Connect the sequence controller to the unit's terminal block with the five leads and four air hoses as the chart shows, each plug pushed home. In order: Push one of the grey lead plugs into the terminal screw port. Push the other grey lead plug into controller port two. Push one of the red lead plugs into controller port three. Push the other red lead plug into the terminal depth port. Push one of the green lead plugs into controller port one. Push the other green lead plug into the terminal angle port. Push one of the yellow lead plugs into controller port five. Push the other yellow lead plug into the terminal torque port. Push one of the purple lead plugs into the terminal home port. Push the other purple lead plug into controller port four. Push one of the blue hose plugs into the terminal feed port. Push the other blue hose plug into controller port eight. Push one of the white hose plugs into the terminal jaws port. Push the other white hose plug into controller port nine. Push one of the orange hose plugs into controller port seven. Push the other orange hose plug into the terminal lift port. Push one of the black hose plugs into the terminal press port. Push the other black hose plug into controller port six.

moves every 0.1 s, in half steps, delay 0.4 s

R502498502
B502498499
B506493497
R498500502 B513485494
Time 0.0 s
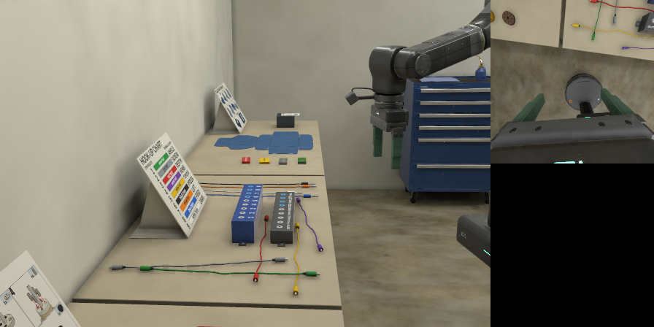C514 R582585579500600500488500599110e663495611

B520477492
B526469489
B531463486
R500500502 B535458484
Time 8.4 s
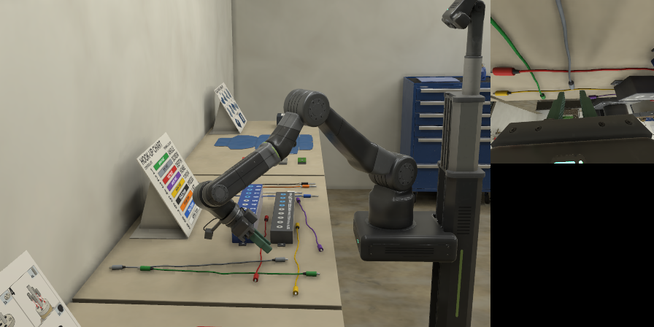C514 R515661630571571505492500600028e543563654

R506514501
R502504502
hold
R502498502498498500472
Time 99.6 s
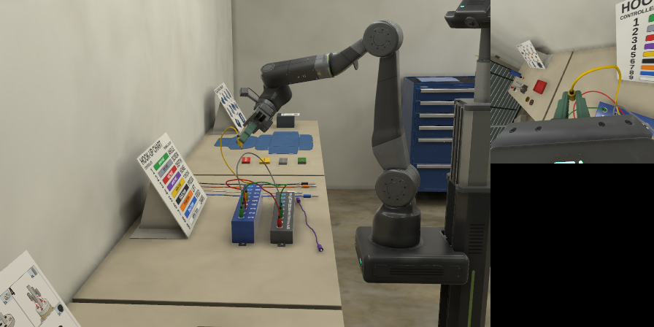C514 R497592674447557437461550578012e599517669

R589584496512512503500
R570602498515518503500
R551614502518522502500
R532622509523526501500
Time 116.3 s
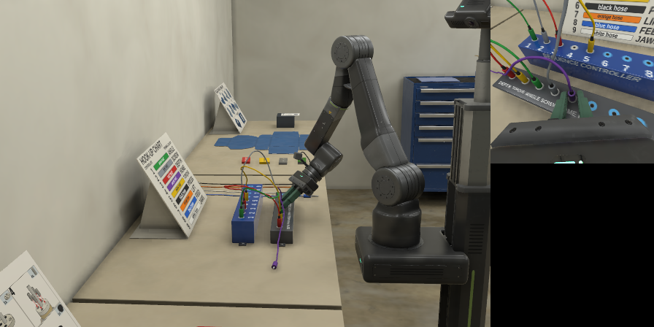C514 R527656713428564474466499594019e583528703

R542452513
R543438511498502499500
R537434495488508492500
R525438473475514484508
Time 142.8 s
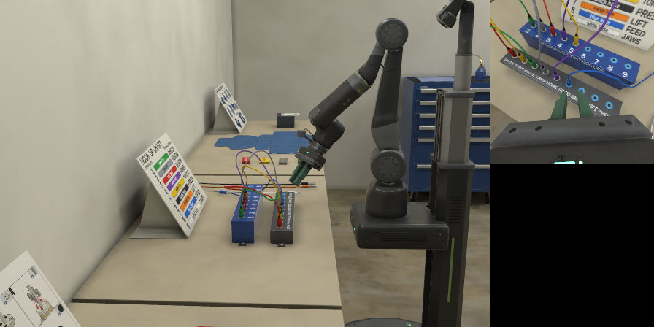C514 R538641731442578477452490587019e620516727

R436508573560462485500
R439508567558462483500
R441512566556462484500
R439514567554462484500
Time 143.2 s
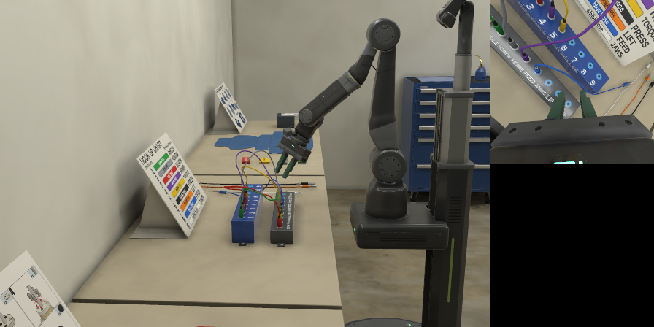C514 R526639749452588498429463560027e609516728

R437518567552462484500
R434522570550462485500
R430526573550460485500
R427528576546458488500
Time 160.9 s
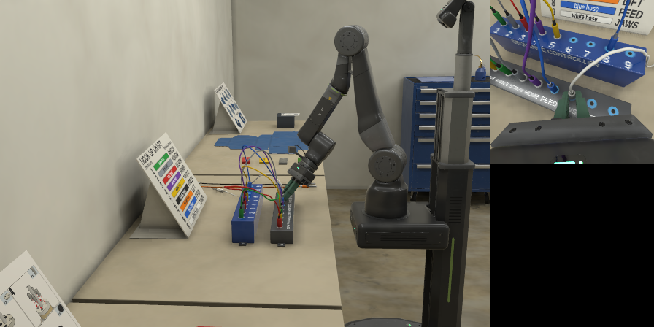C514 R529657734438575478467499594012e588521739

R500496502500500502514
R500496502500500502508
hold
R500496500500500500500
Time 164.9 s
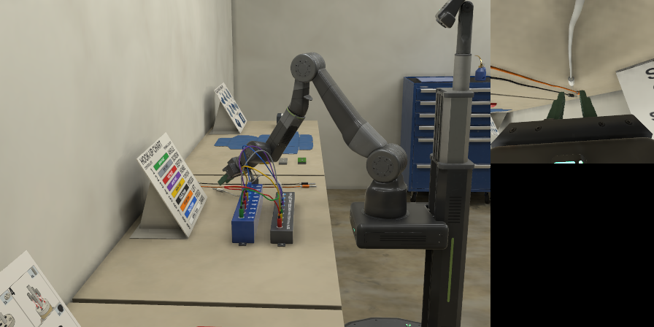C514 R473660800441564550435499424028e555544761

R483544514
R491534506500502500500
R498516502
hold
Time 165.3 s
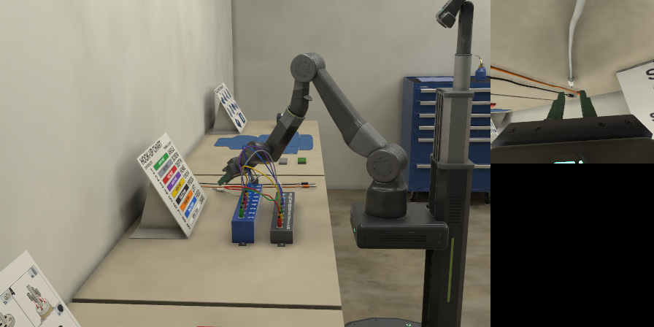C514 R472661800441564550435500424028e554545762

hold
R502500498
R502500498500500500472
hold
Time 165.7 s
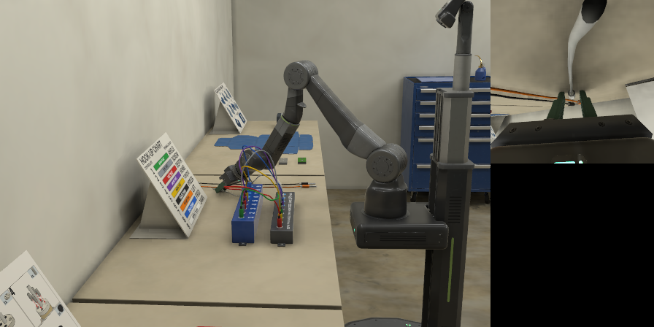C514 R470669802442564550435500424028e549551765

hold
hold
hold
hold
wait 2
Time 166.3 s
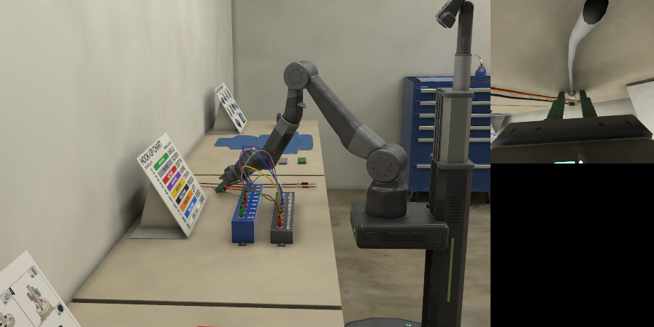C514 R470669803442564550435500424025e549552765

R502476500
R502456500498502498500
R506454507498512498500
R509470514495524497500
R513476524492536500500
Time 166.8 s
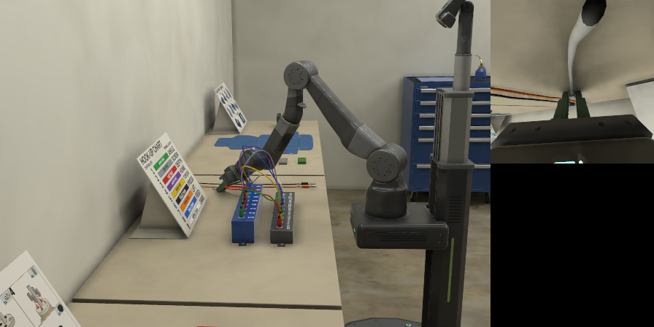C514 R470669802442564550435500424012e549551765

R516474527488542503500
R518468527484544503500
R517464523480542504500
R516462515479538505500
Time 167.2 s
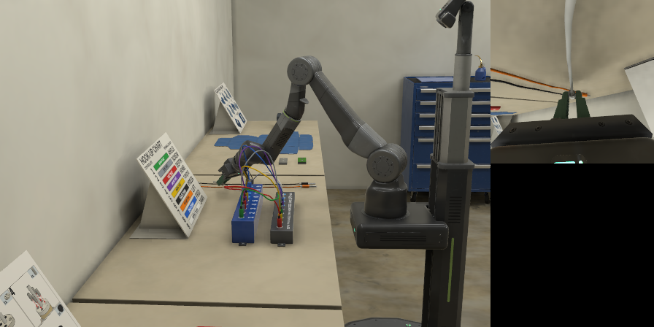C514 R471661804447567553429499430012e551547761

R514460507476534503500
R514456497474532502500
R515452486469532499500
R517448467459530493500
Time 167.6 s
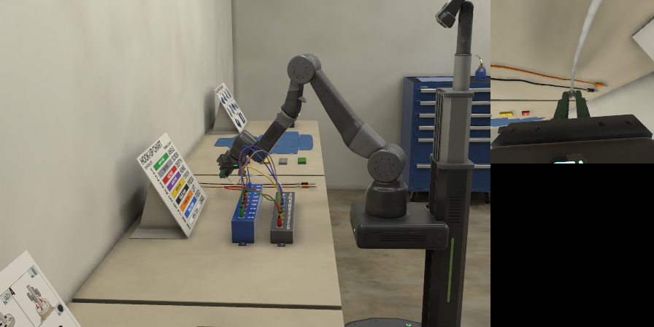C514 R474655810462572558411490455012e551544754

R519444449449524485500
R525442419439510473500
R534444394430492462500
R539454389429468456500
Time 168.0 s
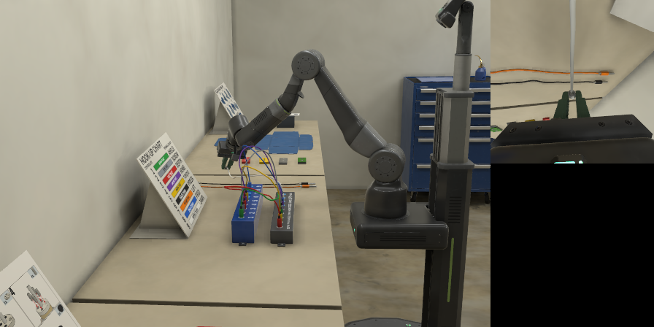C514 R476647810474582550404482480012e554540748

R543468396431450458500
R541488409435442463500
R541502417436438469500
R539518424437440473500
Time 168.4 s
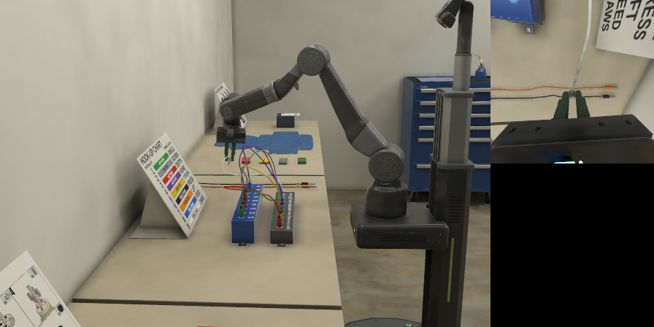C514 R481637798490597520401491494012e558537746

R537530428441448476500
R536532441459466482500
R537524453479484490500
R537516461
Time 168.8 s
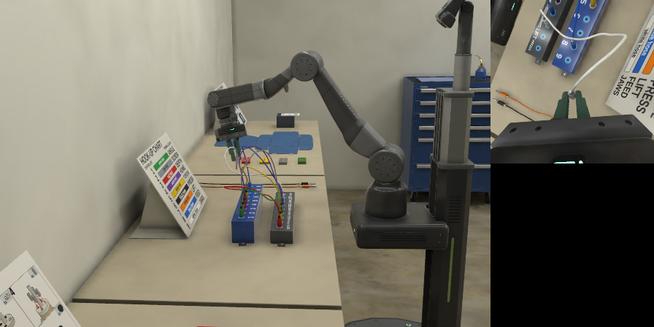C514 R490632775524593471412508453012e551543749

R532512468
R520506481
R508500492
hold
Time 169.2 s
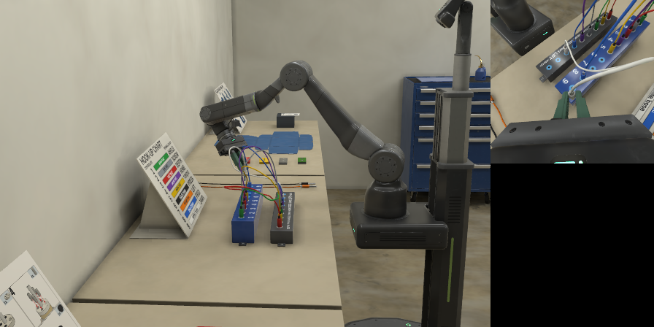C514 R497638762545577454429500430012e544550750

R502500500
hold
R502504500
R500508500
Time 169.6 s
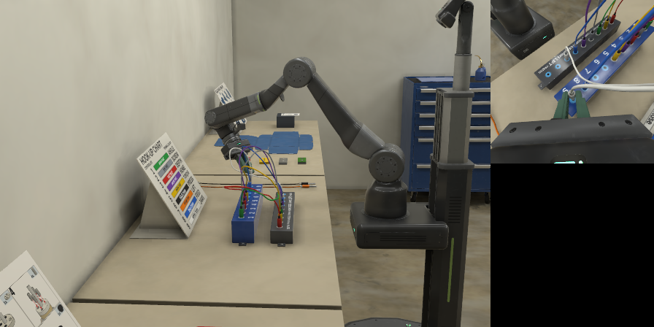C514 R501640757545577454429500430012e546547748

R500516500
R500520500
R500526500500500502500
R500530500
R500534500
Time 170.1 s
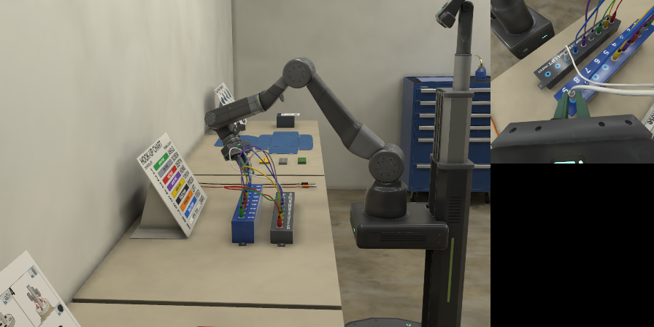C514 R501641758545576454429500430012e546548748

R500532500
R500526500
hold
R500506500
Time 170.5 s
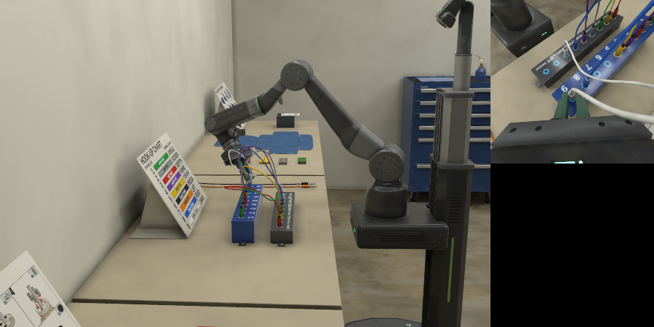C514 R501646757546576454429500430012e543550749

R500498500
hold
R500496500
hold
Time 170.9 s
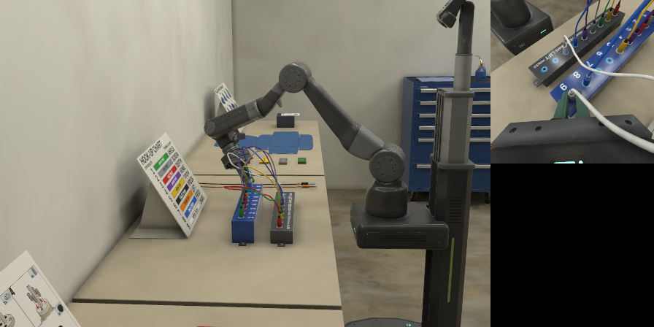C514 R501649758546576453429500430012e542552749

hold
hold
hold
hold
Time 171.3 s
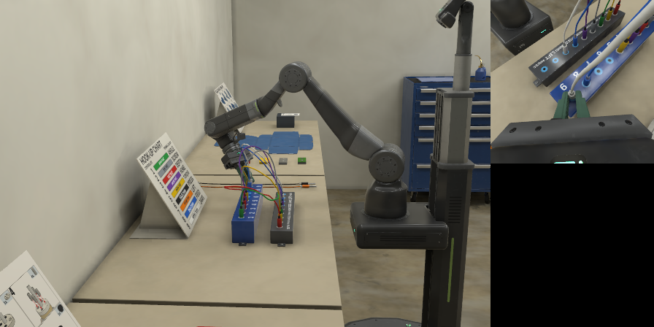C514 R501649758546576454429500430012e542551749

hold
hold
hold
hold
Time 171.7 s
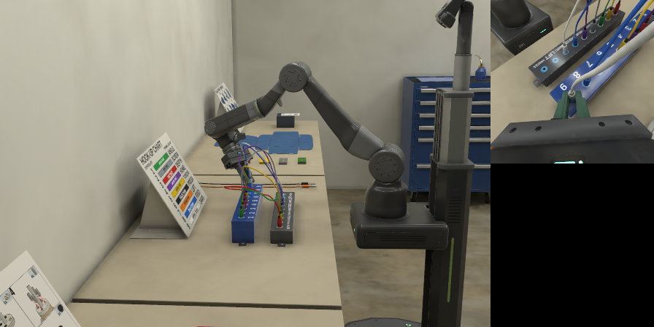C514 R501649757545576454429500430012e543551749

hold
hold
hold
R500496500500500502514
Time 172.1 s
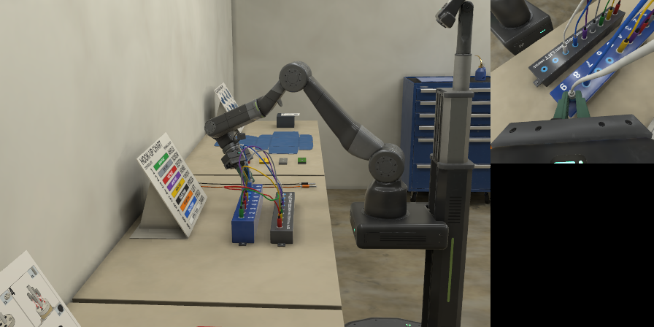C514 R501649757545576454429500430012e543551749

R500496500500500502507
hold
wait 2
R502500500
R497496503
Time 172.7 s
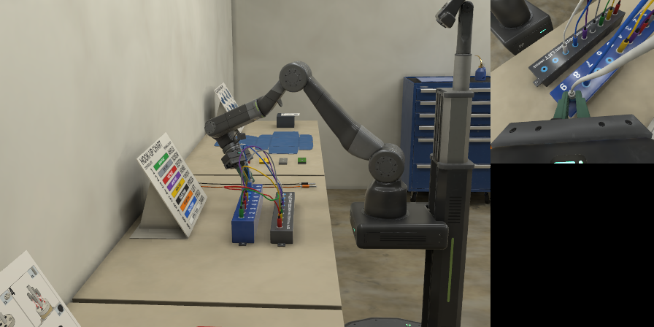C514 R501649758545576454429500430020e543551749

R487482515
R475466526
R470448531
R470438531503506497500
R474438530513522493500
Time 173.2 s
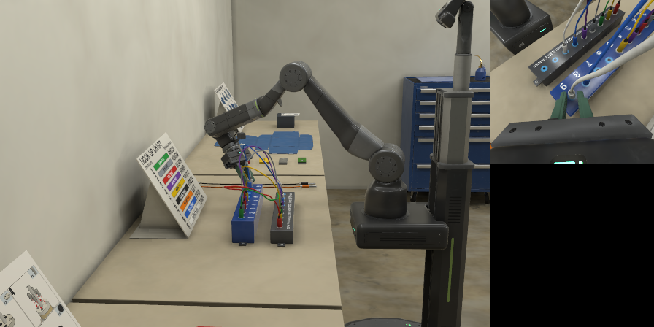C514 R501649758545577454429499430019e543551749

R475450528524542489508
R475470528532562487500
R474488530536576486500
R472498533534584486500
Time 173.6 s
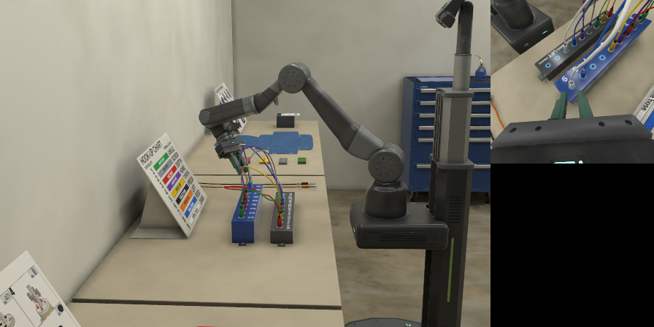C514 R494639764544577454428501431019e542552751

R472504531530586487500
R472506531526588486500
R472508531522590487500
R474510532516590488500
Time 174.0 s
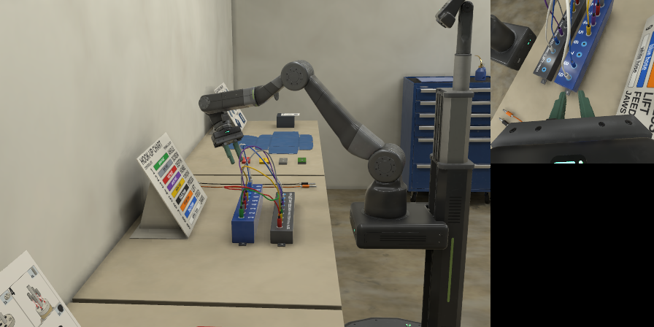C514 R489632771533583455407520469028e545550754

R474510530510590490500
R474512530506590490500
R474514530502590489500
R476516530498592490500
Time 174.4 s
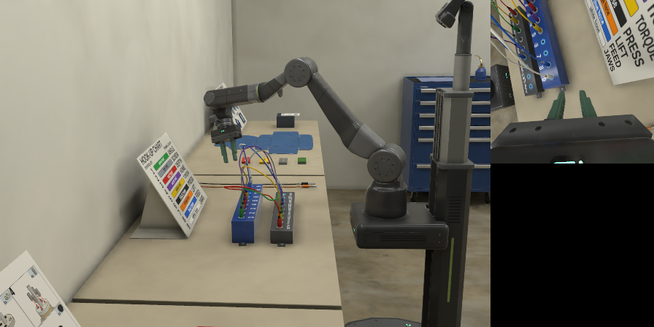C514 R482633778513589457411529535027e549547756

R476516530494592489500
R476516530490590490500
R476518530486590491500
R478518529482590492500
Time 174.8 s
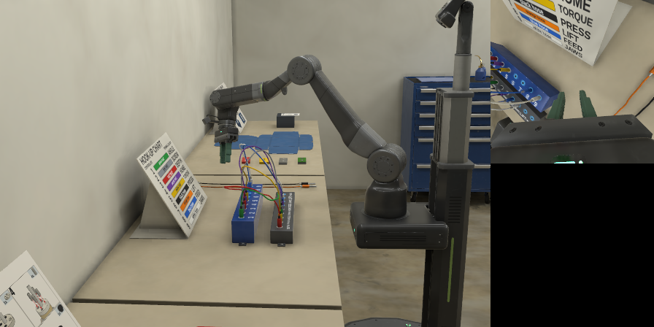C514 R476636785492591460455532583027e551546759

R480518529478588493500
R480518529476588493500
R478518529472588494500
R479518527469586497500
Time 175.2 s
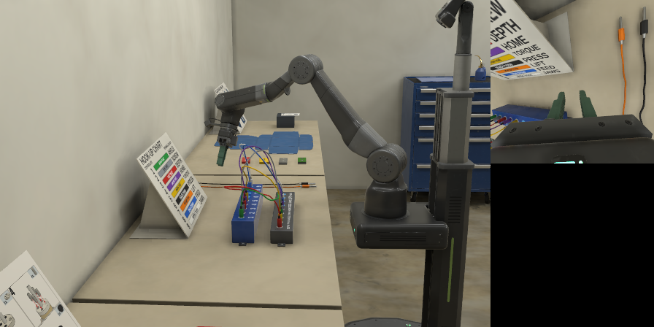C514 R471641791474590465518540590027e553546761

R480518529467586497500
R481516527465584498500
R481516527463584500500
R481514527462582502500
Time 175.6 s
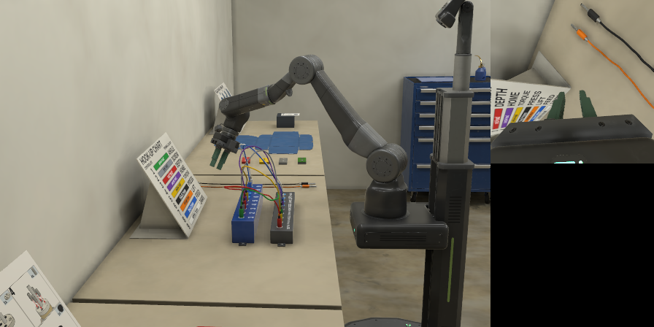C514 R466645798458586472569551551027e553547764

R481514527458582505500
R481514527456580506500
R482514529455578508500
R482516529451576511500
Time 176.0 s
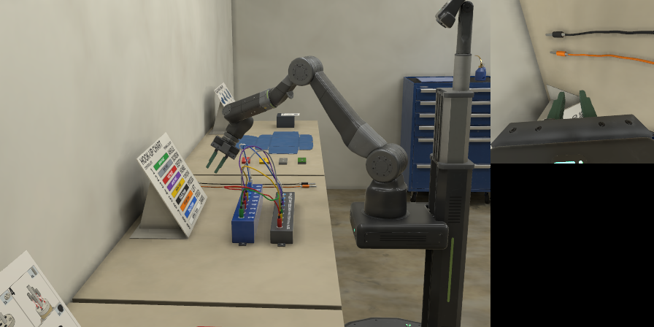C514 R461649804444581481583555488027e553548766

R481518527450576513500
R479520525450572513500
R480522523452564513500
R482522518462550513500
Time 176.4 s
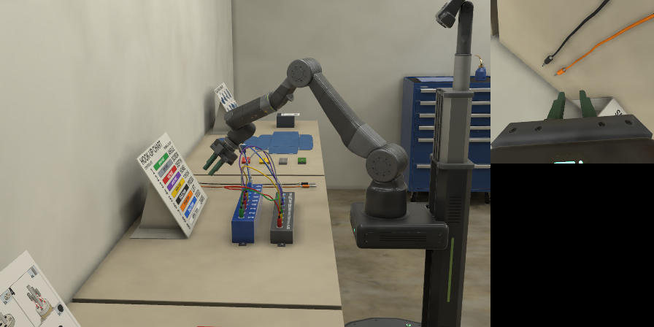C514 R457652811433574492555543429027e552550767

R486518511474534510500
R492510502487516505500
hold
hold
